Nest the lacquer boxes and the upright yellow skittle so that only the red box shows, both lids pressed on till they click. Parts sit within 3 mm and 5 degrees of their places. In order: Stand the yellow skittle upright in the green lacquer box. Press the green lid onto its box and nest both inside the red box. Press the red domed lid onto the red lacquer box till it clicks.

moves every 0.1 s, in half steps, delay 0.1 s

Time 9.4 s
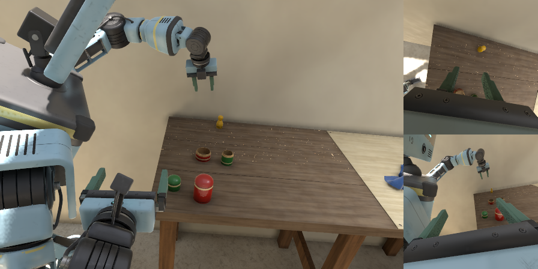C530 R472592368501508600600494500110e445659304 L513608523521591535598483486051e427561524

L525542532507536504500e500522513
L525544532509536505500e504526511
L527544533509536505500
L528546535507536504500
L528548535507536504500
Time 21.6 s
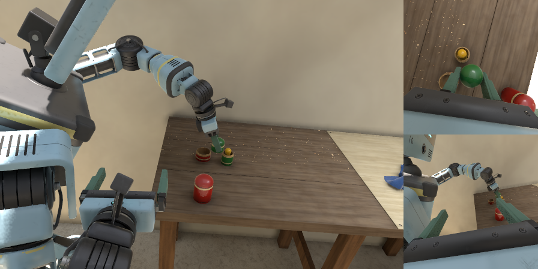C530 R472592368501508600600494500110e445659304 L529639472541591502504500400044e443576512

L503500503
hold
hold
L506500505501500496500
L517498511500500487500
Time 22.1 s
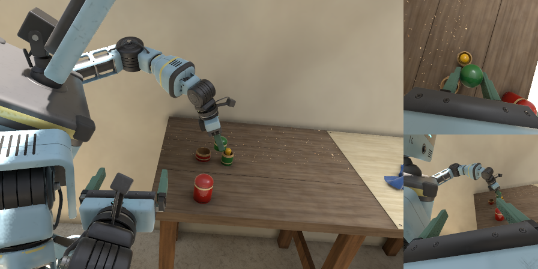C530 R472592368501508600600494500110e445659304 L530639473543590503506500400044e443576513

L529502522501500477500
L536508525502500470500
L527518518502500473500e494508513
L513524509501500483500e498506506
L506526502499500492500
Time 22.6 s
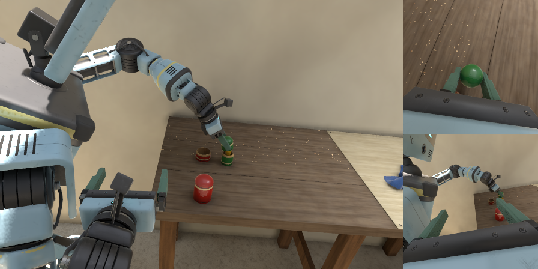C530 R472592368501508600600494500110e445659304 L537643478561579504506500400044e441578516

L502526501500500497500
L500520500
L500516500
L504508501
L507502501500500503500
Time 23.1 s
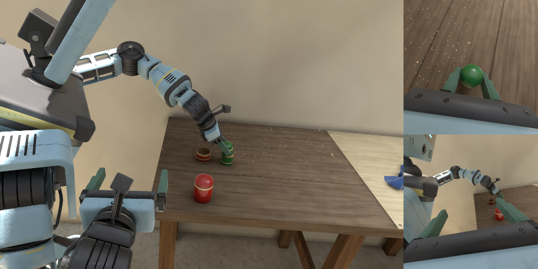C530 R472592368501508600600494500110e445659304 L538648478562578504506500400044e442581516

L510502501500500513500
L512504502499500523500
L510508501498500530500
L508508499498500530500
L504508498499500520500
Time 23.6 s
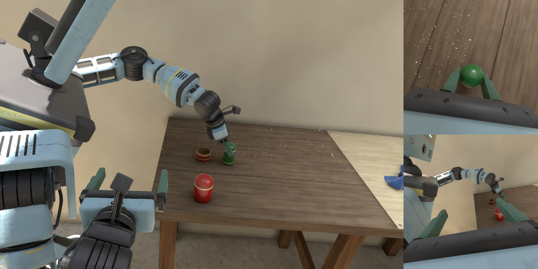C530 R472592368501508600600494500110e445659304 L541649478545589503506500400044e447585508

L501508498
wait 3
L500510500
L500514500
L500518500
L500520500
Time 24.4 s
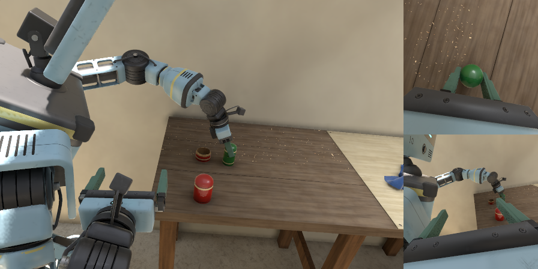C530 R472592368501508600600494500110e445659304 L541649478542591503506500400044e448586507

L500520500
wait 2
L497496500
L490472499e495476506
L470444498500498500500e479452522
L444434495e466440537
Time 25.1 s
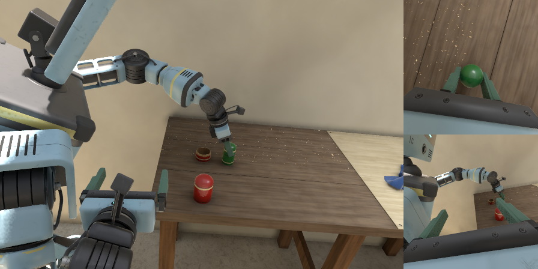C530 R473592368501508600600494500110e445659304 L539645478542591502506500400044e446580509

L416452491500496500500e454440548
L403466491500496500500
L398486490499496502500
L407494489500496500500
L431502491500496500500e469478524
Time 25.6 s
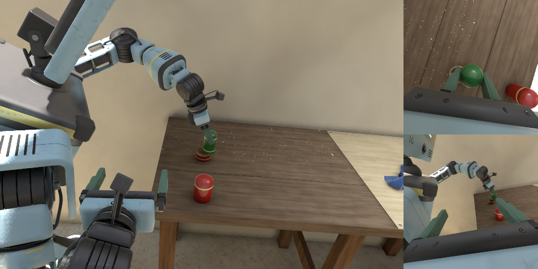C530 R472592368501508600600494500110e445659304 L515636475542591504509500400044e433568522

L457504495e482486511
L479502497
hold
hold
hold
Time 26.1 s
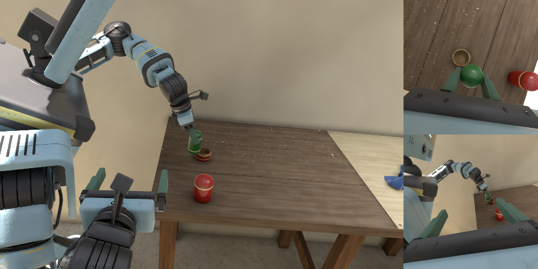C530 R472592368501508600600494500110e445659304 L506636474542591504511500401044e430566524

L503500500
L508500506
L515500516
L529502527
L538504535
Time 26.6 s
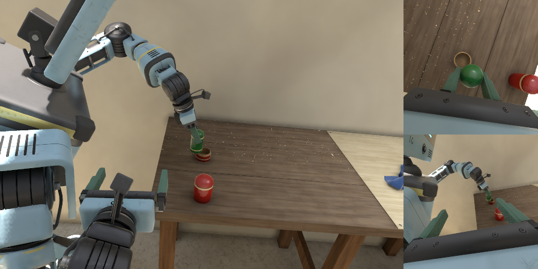C530 R472592368501508600600494500110e445659304 L510636478542591504511500401044e430568524

L535510533
L528518526
L514530514e510510495
L505536504e508512497
L498534499e508518499
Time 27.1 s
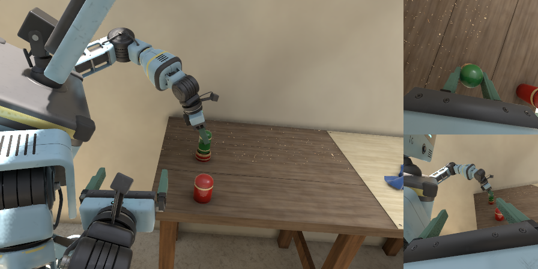C530 R472592368501508600600494500110e445659304 L516642483542591504511500401044e433572524

L497532500e507518501
L499524502e506512500
L500518500e505506497
hold
hold
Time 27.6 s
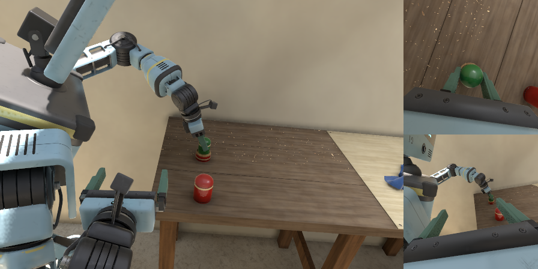C530 R472592368501508600600494500110e445659304 L516648484542591505511500401044e434575524

hold
L500502500502500501516
hold
hold
hold
L496492499
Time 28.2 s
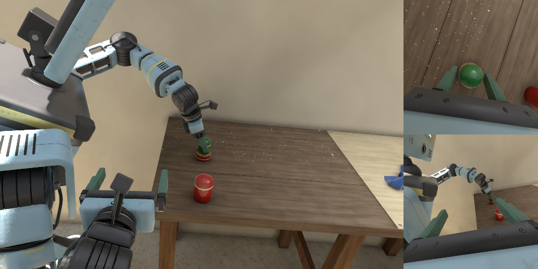C530 R472592368501508600600494500110e445659304 L516648484541591505511501401060e434575524

L491480498
L481456497498502499500
L470432495498504499500
L462416486500508500500
L458408472500514500500e466450506
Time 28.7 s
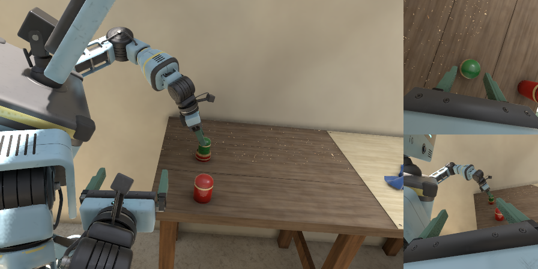C530 R472592368501508600600494500110e445659304 L511637482542591504509500400060e428568527

L459414452500516500500e475450495
L463426432499516502500e491458482
L470444414500516503524e509464468
L478462402500516500500e521470457
L487480395500516500500e533478446
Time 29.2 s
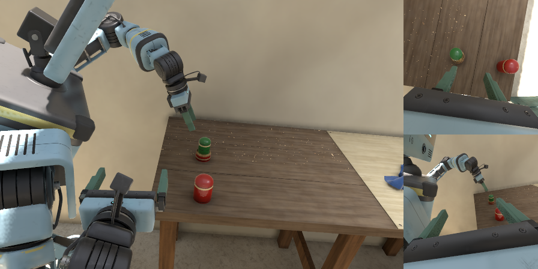C530 R472592368501508600600494500110e445659304 L501617465542591498494500400075e427556521

L495498391500518500500e542490441
L504520396500518500500e549504439
L515544405500516500500e552518439
L524564423497516500500e551534446
L531576445498514499500e545544459
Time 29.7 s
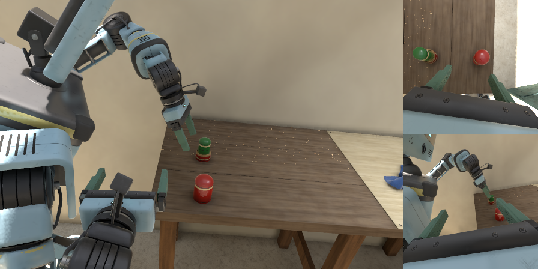C530 R472592368501508600600494500110e445659304 L502622437541591491478501403084e440559505

L529568466498512499500e535542472
L520548483498510499500
L512528495
hold
L500502500
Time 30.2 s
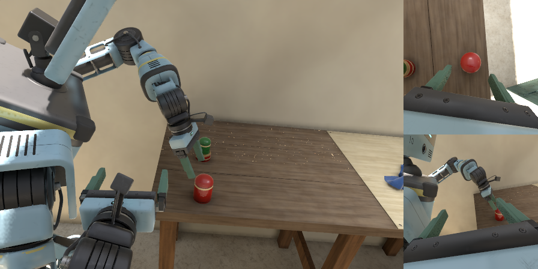C530 R472592368501508600600494500110e445659304 L508636430540591487470500405084e445566501

hold
hold
L503512500
L507528498
L514546496
L521560494
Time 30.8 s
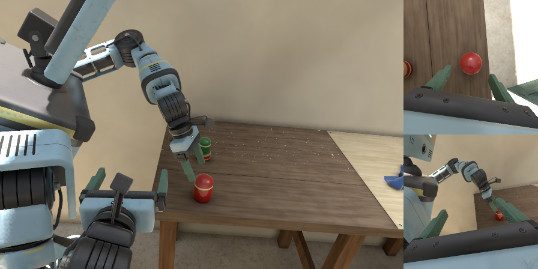C530 R472592368501508600600494500110e445659304 L509640430540591487470500405084e447570500

L525564492e522540477
L526560491500500500490e519534474
L521548494
L514534496
L507516498
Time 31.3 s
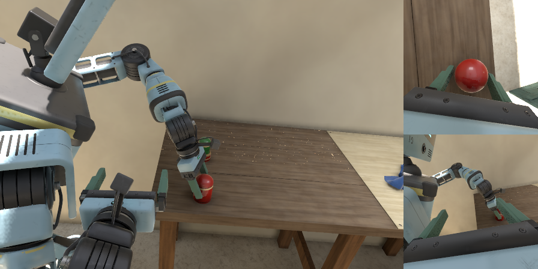C530 R472592368501508600600494500110e445659304 L515655428540591487470500405074e452579495

hold
hold
L500498500500500500460
L502498501500500500460
L502500501500500500460
